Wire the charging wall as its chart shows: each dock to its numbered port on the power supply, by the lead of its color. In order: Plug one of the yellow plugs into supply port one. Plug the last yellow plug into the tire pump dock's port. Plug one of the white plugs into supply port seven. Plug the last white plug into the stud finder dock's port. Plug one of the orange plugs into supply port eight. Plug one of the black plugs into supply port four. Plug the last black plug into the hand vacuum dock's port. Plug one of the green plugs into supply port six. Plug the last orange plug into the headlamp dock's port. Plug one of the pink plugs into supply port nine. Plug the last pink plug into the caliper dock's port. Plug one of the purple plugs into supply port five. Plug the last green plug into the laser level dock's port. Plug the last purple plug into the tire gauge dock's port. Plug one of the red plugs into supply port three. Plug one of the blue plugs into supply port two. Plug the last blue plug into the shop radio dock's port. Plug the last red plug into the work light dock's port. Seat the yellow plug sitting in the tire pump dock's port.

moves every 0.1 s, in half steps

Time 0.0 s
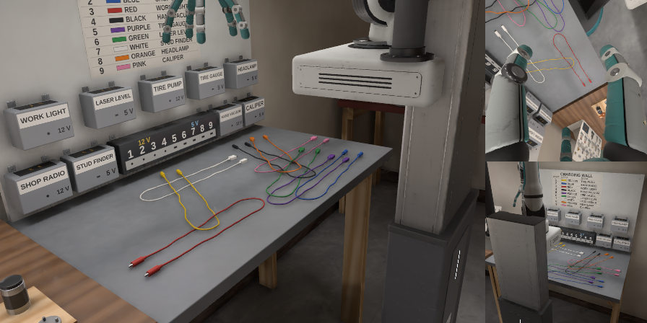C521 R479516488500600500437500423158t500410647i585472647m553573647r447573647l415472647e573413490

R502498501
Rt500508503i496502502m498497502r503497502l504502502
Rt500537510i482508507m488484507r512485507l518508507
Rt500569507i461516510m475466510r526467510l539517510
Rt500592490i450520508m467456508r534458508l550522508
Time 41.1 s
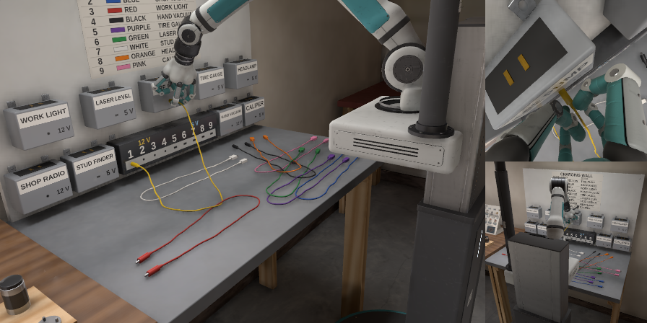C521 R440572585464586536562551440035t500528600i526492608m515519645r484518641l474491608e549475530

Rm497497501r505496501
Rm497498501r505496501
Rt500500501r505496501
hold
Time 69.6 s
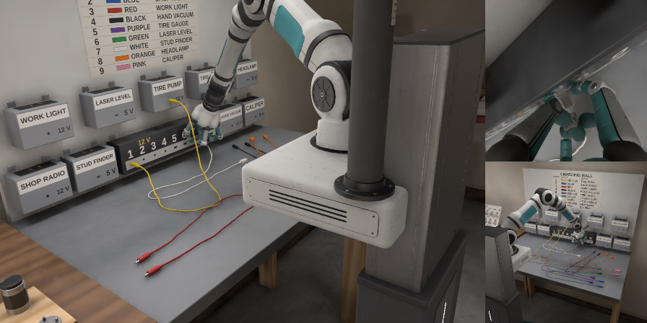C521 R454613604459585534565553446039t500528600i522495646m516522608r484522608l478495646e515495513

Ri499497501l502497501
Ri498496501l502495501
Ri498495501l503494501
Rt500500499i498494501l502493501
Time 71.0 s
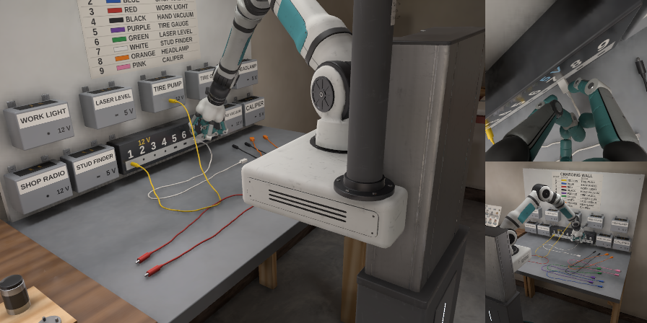C521 R460607598459585533565553446039t500528600i521492647m516522608r484522608l479492647e519487508

R564472448496504499500
R561480449492506497500
R556486453491508495500
R544492462491508495500
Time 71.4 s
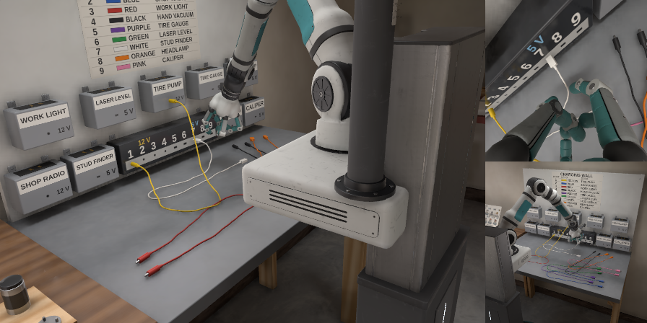C521 R473602588462587532564550441039t500528599i521493647m516522608r484522608l479493647e526477500

R530496474492506497500
R515498486494504498500
hold
hold
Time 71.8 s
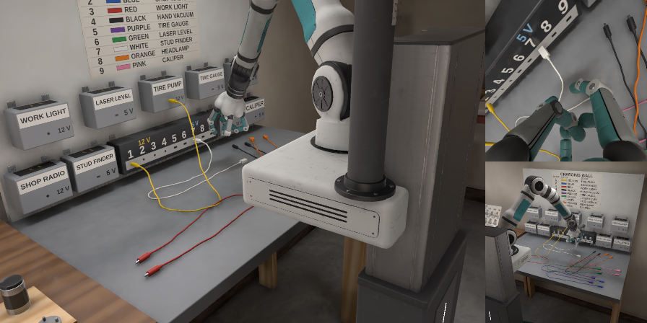C521 R477602584464589530562546437039t500528600i521493647m516522608r484522608l479493647e527475498

hold
R503498499 B500499500
B496492500
B490481501
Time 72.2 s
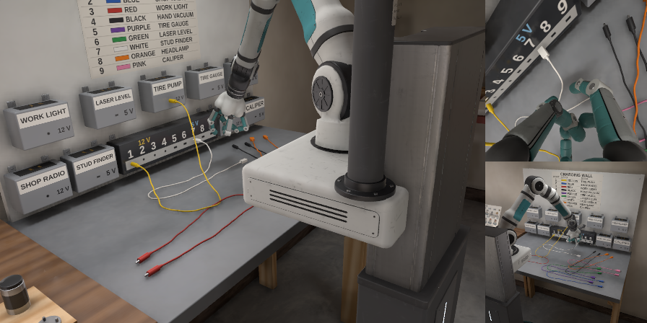C521 R477602584464589529562546437039t500528599i521493647m516522608r484522608l479493647e529475499

B485471502
B484468502
B486473501
B491484500
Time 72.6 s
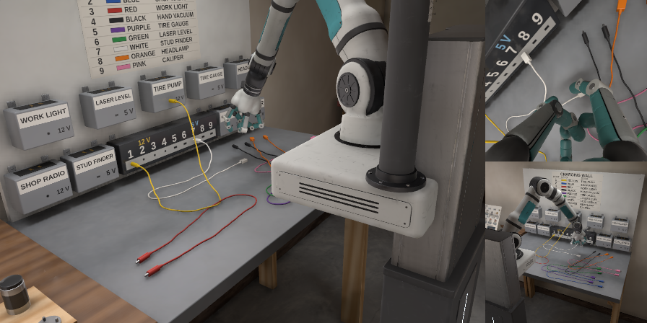C521 R492601590464589529562546437039t500528600i521493647m516522608r484522608l479493647e542475504

hold
hold
hold
hold
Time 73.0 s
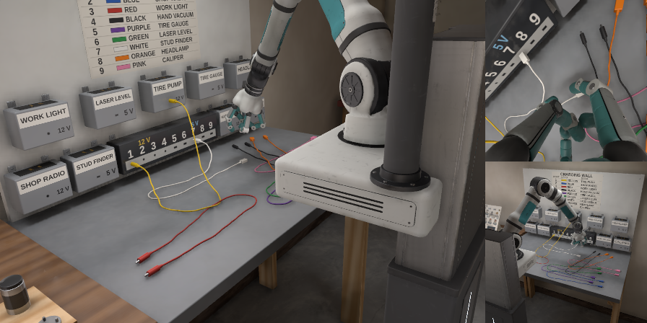C521 R492602590464589529563546437039t500528599i521493647m516522608r484522608l479493647e543475505

R506498500
hold
hold
hold
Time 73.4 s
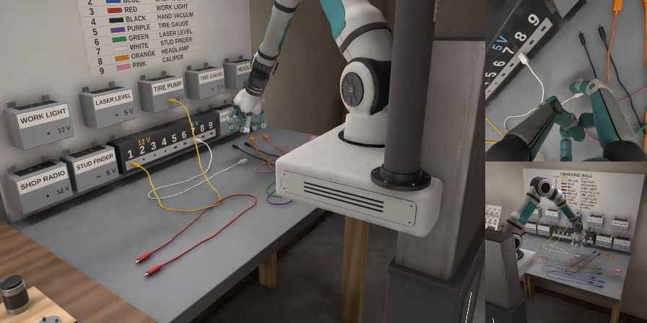C521 R492602590464589529563546437039t500528600i521493647m516522608r484522608l479493647e543475505

R501498496501508503500
R500500494504518508500
R497500491505526510500
R497500489506530508500
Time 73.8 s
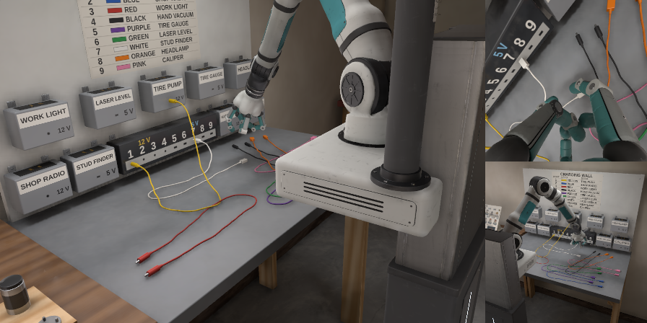C521 R492602590464587534555549432039t500528599i521493647m516522608r484522608l479493647e543474503

R498500487506534506500
R498502487505536504500
R498502487505536504500
R497500489507536504500
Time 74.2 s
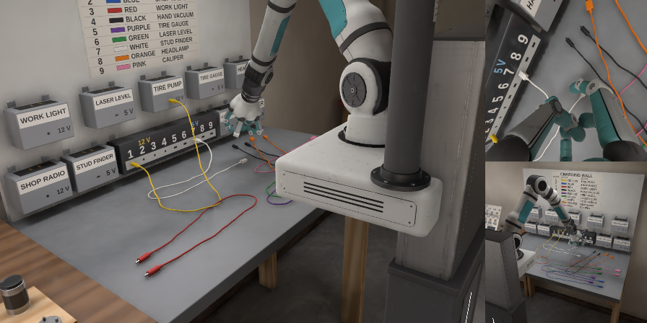C521 R491602588471584546534554423039t500528599i521493647m516522608r484522608l479493647e540472500

R497500489509534505500
R496502486509534505500
R495502490509536503500
R497504491508536501500
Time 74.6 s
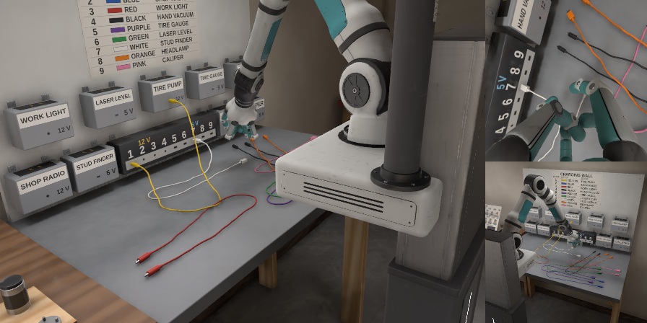C521 R491603586484579559507561421039t500528599i521493647m516522608r484522608l479493647e535472497

R497502491507536498500
R497500491506536496500
R495502490503536497500
R494500492501536496500
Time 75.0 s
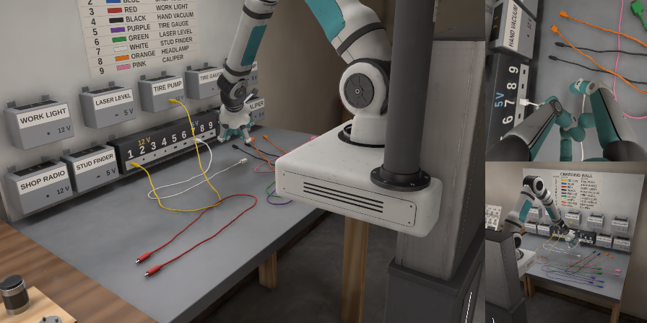C521 R490603584502577564486564424039t500528599i521493647m516522608r484522608l479493647e529474496

R496500492499536496500
R496500492497536497500
R497500495494536498500
R497500495494536500500
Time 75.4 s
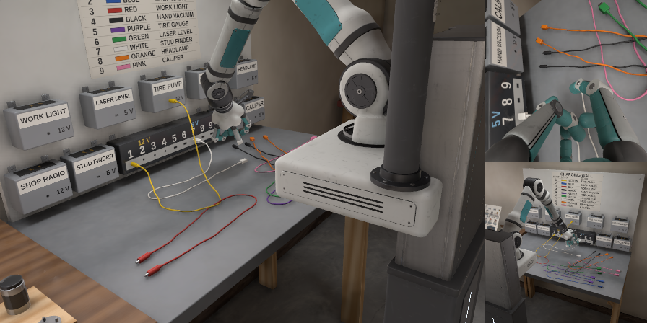C521 R489604582522578559467563429039t500528600i521493647m516522608r484522608l479493647e523478496

R497500495491534501500
R497500497491534501500
R499510497491534503500
R499526497489530503500
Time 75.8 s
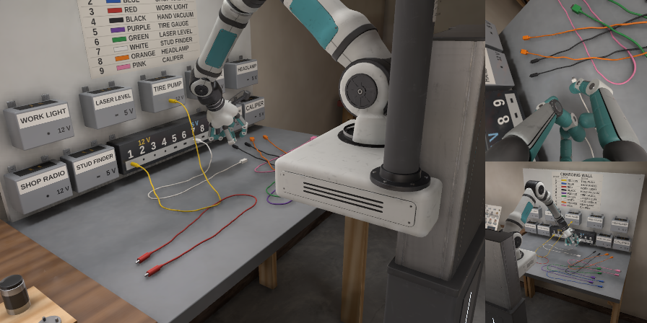C521 R489605581534582546449558436039t500528599i521493647m516522608r484522608l479493647e519483499

R500550500491522501500
R502568501497514501500
R503562499499506502500
R503542499
